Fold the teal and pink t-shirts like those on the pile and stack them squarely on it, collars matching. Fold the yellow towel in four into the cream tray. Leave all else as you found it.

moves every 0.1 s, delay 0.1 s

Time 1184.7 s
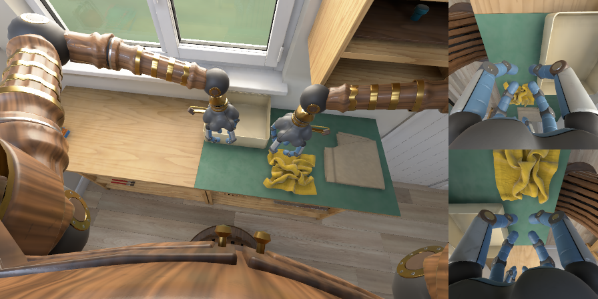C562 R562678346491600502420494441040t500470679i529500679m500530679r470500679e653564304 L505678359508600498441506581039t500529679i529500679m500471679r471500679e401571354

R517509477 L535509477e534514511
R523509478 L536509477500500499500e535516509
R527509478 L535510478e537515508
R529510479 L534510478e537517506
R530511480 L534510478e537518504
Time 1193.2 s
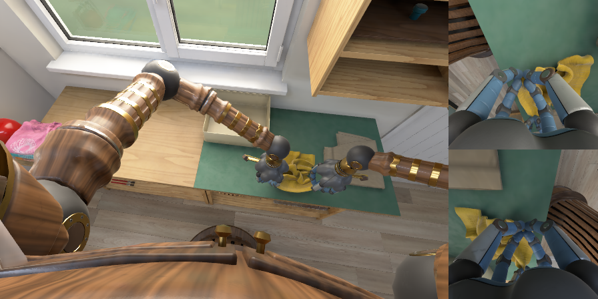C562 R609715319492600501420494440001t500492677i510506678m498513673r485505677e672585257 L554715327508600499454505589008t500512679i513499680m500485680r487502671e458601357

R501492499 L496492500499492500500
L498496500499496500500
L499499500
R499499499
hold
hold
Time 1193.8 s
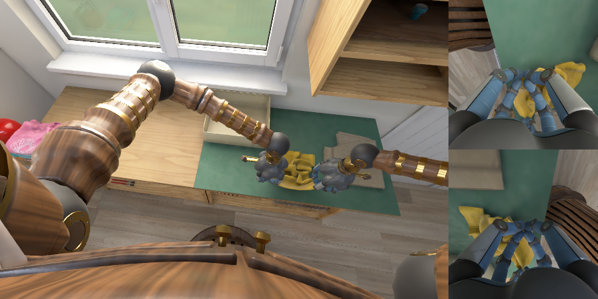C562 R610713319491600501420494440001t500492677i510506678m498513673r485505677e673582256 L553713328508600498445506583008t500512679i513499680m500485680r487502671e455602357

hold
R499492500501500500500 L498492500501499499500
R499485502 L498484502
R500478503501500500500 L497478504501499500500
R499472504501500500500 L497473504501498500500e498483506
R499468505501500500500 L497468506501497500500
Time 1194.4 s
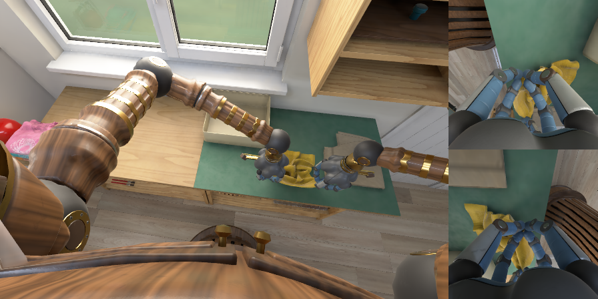C562 R610707320491600502420494440001t500492677i510506678m498513673r485505677e674578255 L552707329509600499444505583008t500512679i513499680m500485680r487502671e453599358

R500466507502500500500 L496465507501497500500
R501465507502500500500 L495465508502498500500
R500464508502500500500 L495465508502499500500
R498464509502500500500i466495474 L496465509502499500500e495475506
R497465510503500499500 L496465510503500500500
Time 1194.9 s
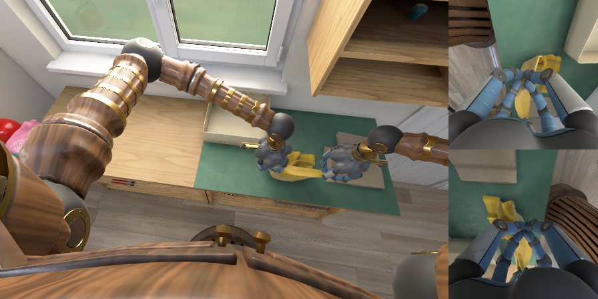C562 R611688325492599506420497440001t500492677i510505678m498513673r485505677e675565253 L551688333509600503441503580008t500512679i513499680m500485680r487502671e449588361

R496466510503500499500 L496465511503500500500
R496466510502500500500 L495466510503500499500r519498487
R495465510503500500500 L495465510503500499500
R495465509503501500500 L494465509503499500500e494475503
R495464507503501500500e498476499 L494465507503499500500e496474503
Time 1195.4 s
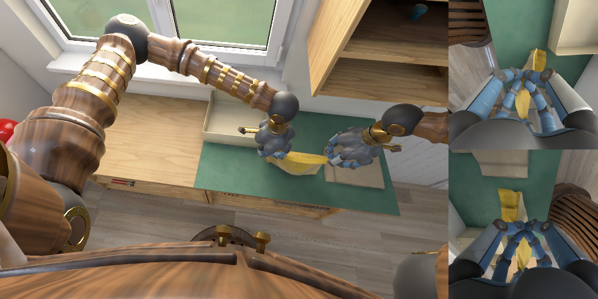C562 R609667331493599512420501440001t500492677i510505678m498513673r485506677e675550252 L549667340511599509440499580008t500512679i513499680m500485680r487502671e444572364

R495465506504500500500 L494466506503500500500
R494468506504500499500 L493468506503500500500
R494471505503500499500 L493471505503500500500
R494477504502500500500 L494477504502500499500
R495483502 L496483502502500499500
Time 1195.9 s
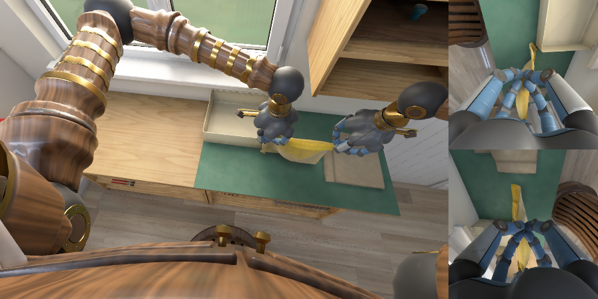C562 R607650335494598518420506441001t500492677i510505678m498513673r486506677e674540250 L546650344511598515440495580008t500512679i513499680m500485680r487502671e440561364

R497490500501500500500 L497490501
hold
hold
hold
hold
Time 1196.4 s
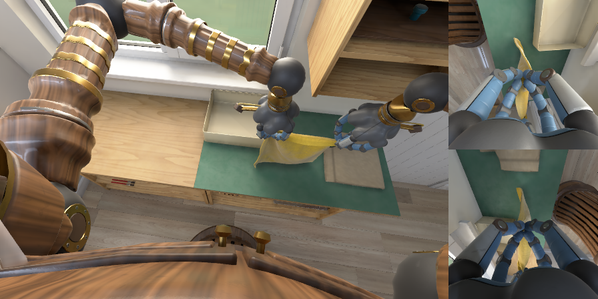C562 R606647336494598518420506441001t500492677i510505678m498513673r486506677e673538249 L545646345511598516440494580008t500512679i513499680m500485680r487502671e439560364

hold
hold
L498500498
hold
hold
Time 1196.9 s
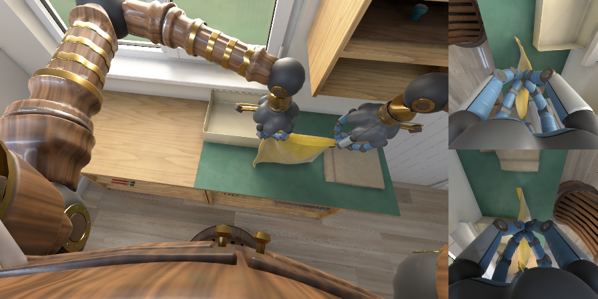C562 R606647336494598518420506441001t500492677i510505678m498513673r486506677e674538249 L545647345511598516440494580008t500512679i513499680m500485680r487502671e439560364

R498499499
hold
hold
hold
hold
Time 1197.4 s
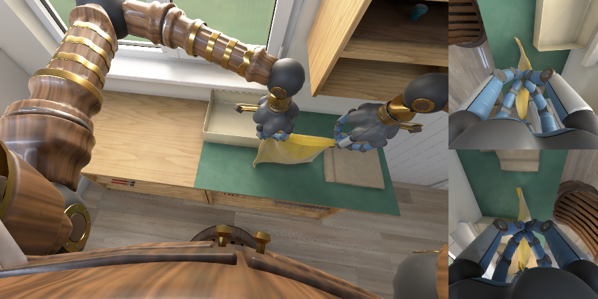C562 R606647336494598518420506441001t500492677i510505678m498513673r486506677e674538250 L545647345511598516440494580008t500512679i513499680m500485680r487502671e439560364

hold
hold
hold
hold
hold
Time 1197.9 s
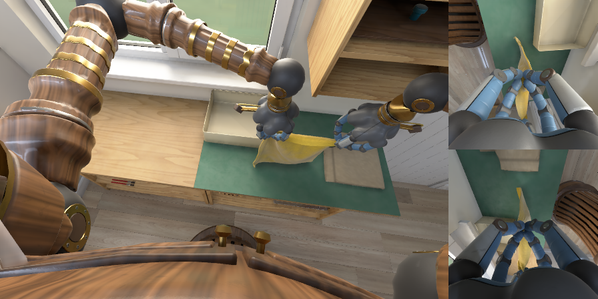C562 R606647336494598518420506441001t500492677i510505678m498513673r486506677e674538250 L545647345511598516440494580008t500512679i513499680m500485680r487502671e439560364

hold
R495494498 L494494498e496493500
R490489497 L489489498
R485485496500500501500 L483485497
R480484496 L478484496500500499500
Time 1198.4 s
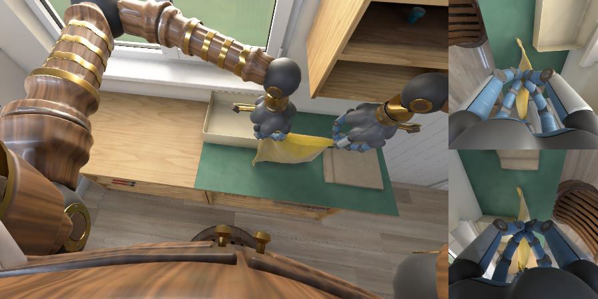C562 R602645335493598518419505441001t500492677i510505678m498513673r486506677e673538251 L541645344511598516440494580008t500512679i513499680m500485680r487502671e435558364

R477485497e495491511 L475485498
R474489499500500501500e494495516 L473490499e471494496
R472493501e495499521 L471493500e470494495
R472495501 L470495501e470494493
R470497501 L469498502499500500500e468496491
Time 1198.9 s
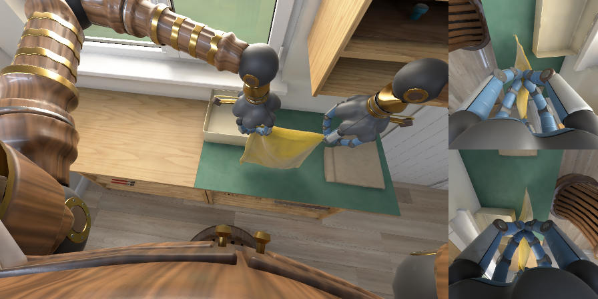C562 R591637335492598518419505441001t500492677i510505678m498513673r486506677e671533257 L529637344513598516440495580008t500512679i513499680m500485680r487502671e423553362

R469497501 L468497502
R470498502 L469497502
R472499502 L472499501
R477499501 L477499502
R483499501 L482499501
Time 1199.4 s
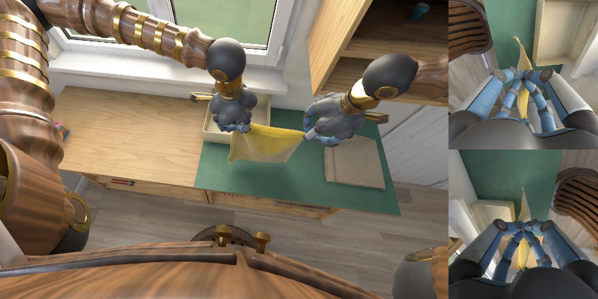C562 R574636336492598518419505441001t500492677i510505678m498513673r486506677e666534275 L512636346513598515440496580008t500512679i513499680m500485680r487502671e402551355

R491499500 L490499500
R497499499
hold
hold
hold
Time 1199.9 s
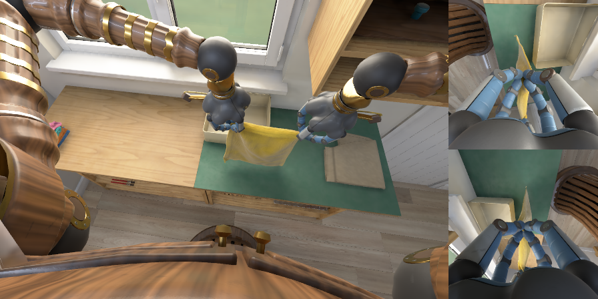C562 R572636337492598518419504441001t500492677i510505678m498513673r486506677e665534278 L510636346513598515440495580008t500512679i513499680m500485680r487502671e399551354

hold
B500501499
B500505499
B500513500
B500522500
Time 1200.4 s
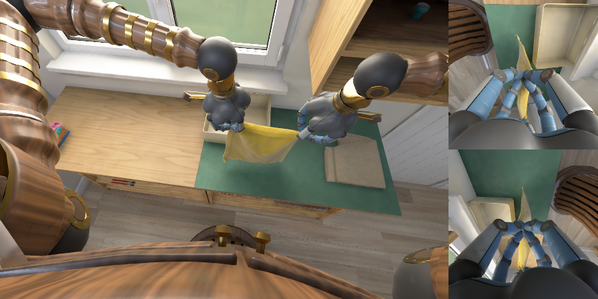C562 R571636337491598518419504441001t500492677i510505678m498513673r486506677e663534278 L509636346512598515440495580008t500512679i513499680m500485680r487502671e398551354

B500530500
L494500500 B500537501
B500544501
B500550500
B500556500
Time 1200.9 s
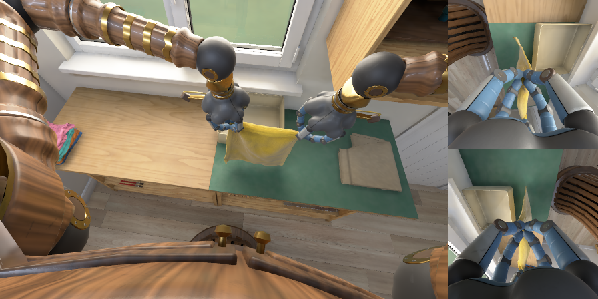C562 R571636337492598518419504441001t500492677i510505678m498513673r486506677e667534278 L509636346512598515440495580008t500512679i513499680m500485680r487502671e401551353

B501560501
B501562501
B500564501
B500566501
B500566501
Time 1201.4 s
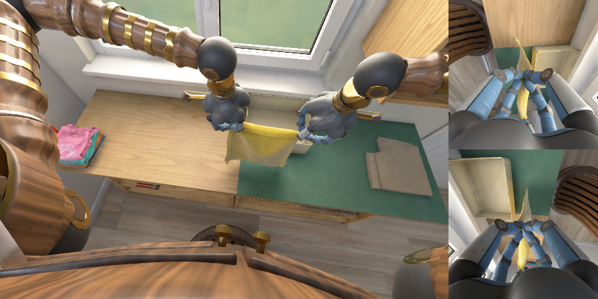C562 R572636337492598518419504441001t500492677i510505678m498513673r486506677e665534278 L509636346512598515440495580008t500512679i513499680m500485680r487502671e399551354

B501565500
B501562500
B500559501
B500554501
B500549500
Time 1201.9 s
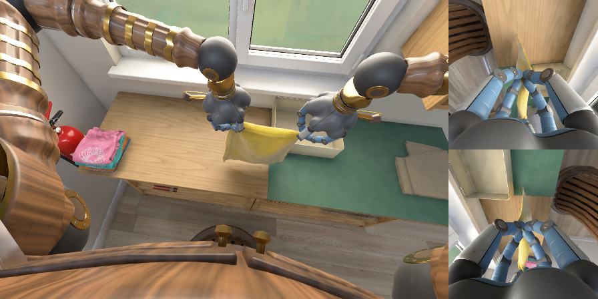C562 R572636337492598518419504441001t500492677i510505678m498513673r486506677e666534278 L510636346513598515440496580008t500512679i513499680m500485680r487502671e400551354

B500543500
B500536501
B501528501
B500520500
B500512500
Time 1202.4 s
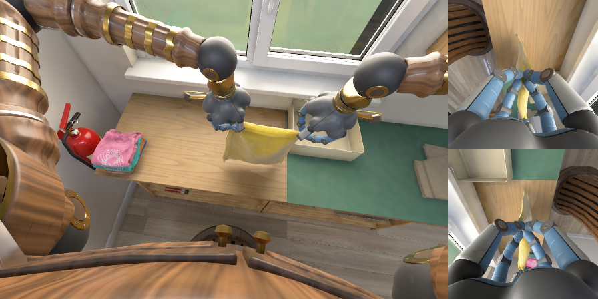C562 R572636337492598518419505441001t500492677i510505678m498513673r486506677e666534278 L510636346513598515440496580008t500512679i513499680m500485680r487502671e401551354

hold
hold
B500500500
hold
hold
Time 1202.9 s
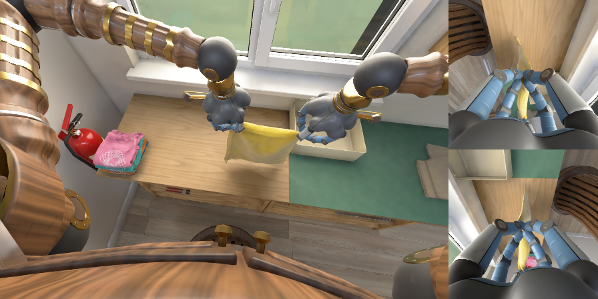C562 R572636337492598518419504441001t500492677i510505678m498513673r486506677e664534278 L509636346512598515440495580008t500512679i513499680m500485680r487502671e399551354

hold
hold
hold
hold
hold
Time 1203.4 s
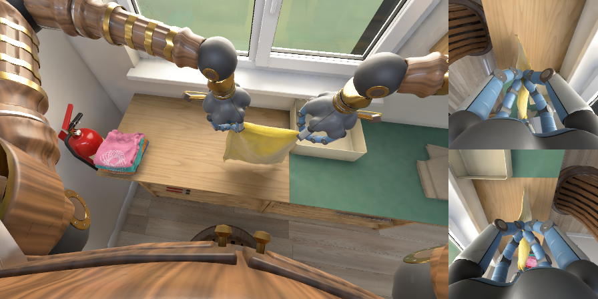C562 R572636337492598518419504441001t500492677i510505678m498513673r486506677e665534278 L510636346513598515440495580008t500512679i513499680m500485680r487502671e400551354

hold
hold
hold
hold
hold
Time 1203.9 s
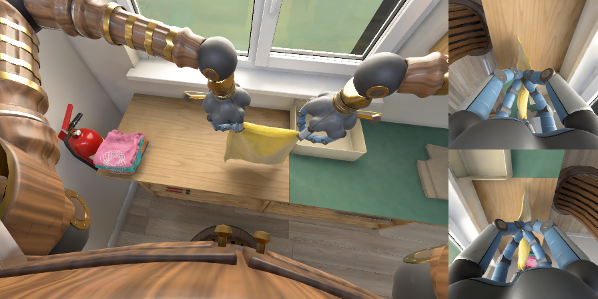C562 R572636337492598518419504441001t500492677i510505678m498513673r486506677e665534278 L510636346513598515440495580008t500512679i514499680m500485680r487502671e400551354

hold
hold
hold
hold
hold
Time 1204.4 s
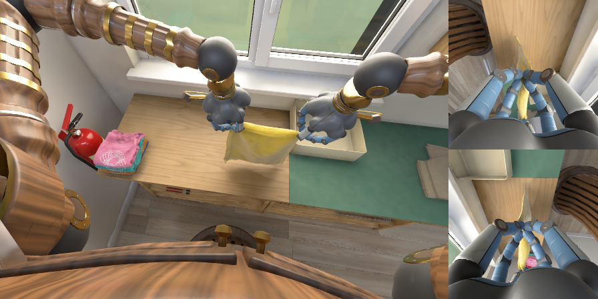C562 R572636337492598518419504441001t500492677i510505678m498513673r486506677e665534278 L510636346513598515440495580008t500512679i514499680m500485680r487502671e400551354

hold
hold
hold
hold
hold
hold
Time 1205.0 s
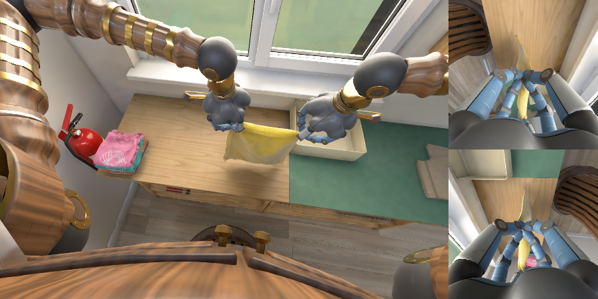C562 R572636337492598518419504441001t500492677i510505678m498513673r486506677e665534278 L510636346513598515440495580008t500512679i514499680m500485680r487502671e400551354

hold
hold
hold
hold
hold
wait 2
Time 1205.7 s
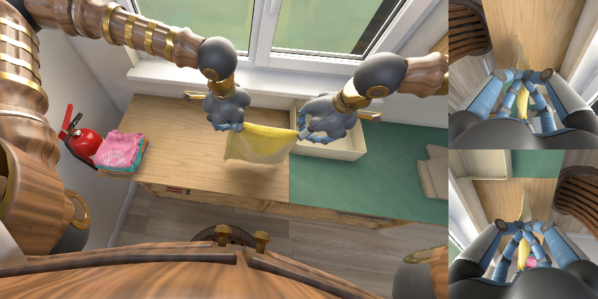C562 R572636337492598518419504441001t500492677i510505678m498513673r486506677e665534278 L510636346513598515440495580008t500512679i514499680m500485680r487502671e400551354

hold
R496505499 L496505500
R492512500 L492511500
R490516501 L490516502
R490518503 L490519504501501500500
R495519509 L494519510
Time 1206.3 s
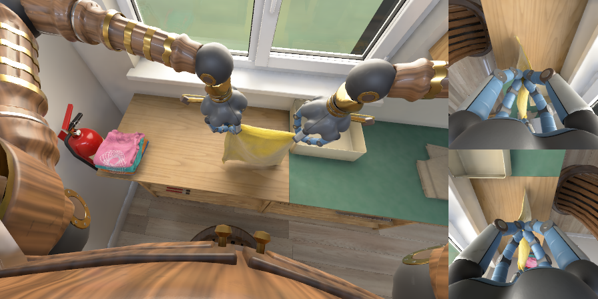C562 R569642338492598518419504441001t500492677i510505678m498513673r486506677e663540284 L507642347513598515440495580008t500512679i514499680m500485680r487502671e396556353

R499517517 L498517517
R502516523e494512515 L501516523
R502516526e493511516 L503516526
R503517525 L503518525
R503519522 L503519522
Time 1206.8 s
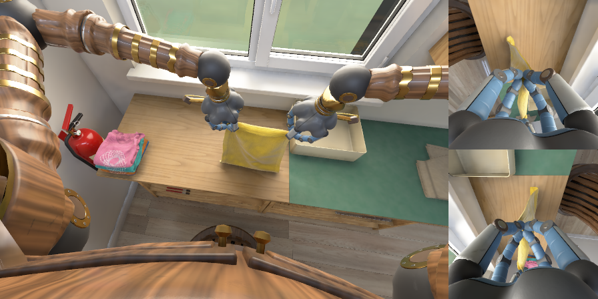C562 R569652349492598518419504441001t500492677i510505678m498513673r486506677e661548291 L507652359512598515441495581008t500512679i514499680m500485680r487502671e397562353

R503520520 L502519520
R503520519 L502520520e507509503
R502520519501501500500e492515513 L503520520
R503520520 L503520520
R503520520 L502520520
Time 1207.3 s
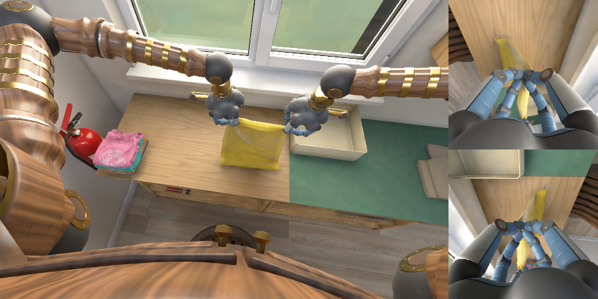C562 R571663361492598518419504441001t500492677i510505678m498513673r486506677e658555297 L509663371512598515441495581008t500512679i514499680m500485680r487502671e400567354

R502521520 L502521520
R502520520 L502521519
R503520520 L502520520
R503520520 L503520520
R502520520 L503520520
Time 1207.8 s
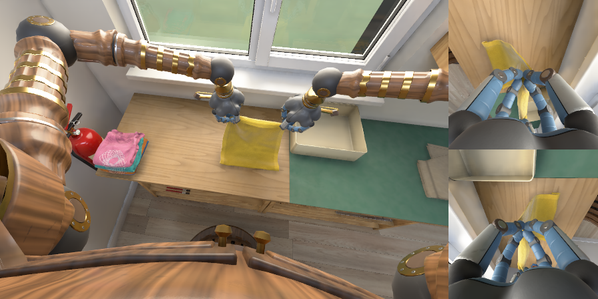C562 R573674372492598518419504442001t500492677i510505678m498513673r486506677e655563301 L511674382512598515441495581008t500512679i514499680m500485680r487502671e403573355

R503520520e489514513 L502520520e512512502
R503520519 L502520520e512512502
R503518518 L502518518e512512502
R502516516 L502517515e511512502
R502512512501500499500 L501512512
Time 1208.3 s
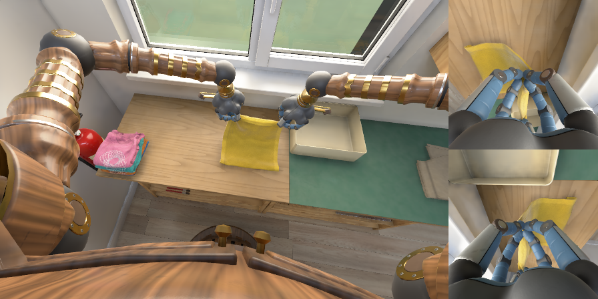C562 R575688384492598518419504442001t500492677i510505678m498513673r486506677e649573308 L512687394512598515441495581008t500512679i514499680m500485680r487502671e410582356

R501509508 L501509508
R500504504 L500504504
hold
hold
hold
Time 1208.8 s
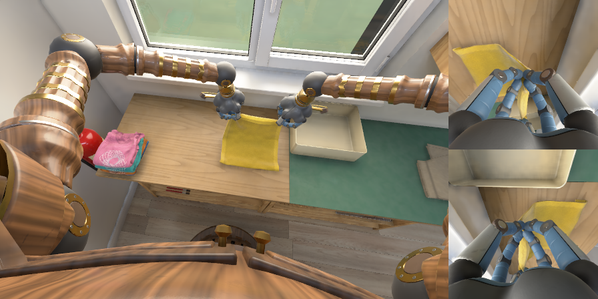C562 R575691388492598519419505441001t500492677i510505678m498513673r486506677e647575309 L513691397513598515441495581008t500512679i514499680m500485680r487502671e411583356

hold
hold
L500499499
R500499500 L500499500
hold
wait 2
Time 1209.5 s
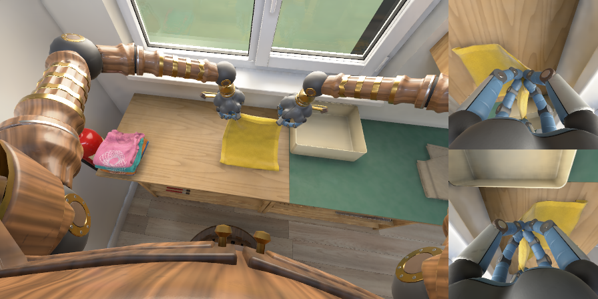C562 R575691388492598519419505442001t500492677i510505678m498513673r486506677e647575309 L513691398513598516441495581008t500512679i514499680m500485680r487502671e412583356

hold
R500498502 L500498502
R500496506501500500500 L501496506
R501494512 L501494512501499500500
R502492517501500500500 L501492516
R502491518501500500500 L501491518502500499500
R502492517502500500500e491497509 L502491518e507495503
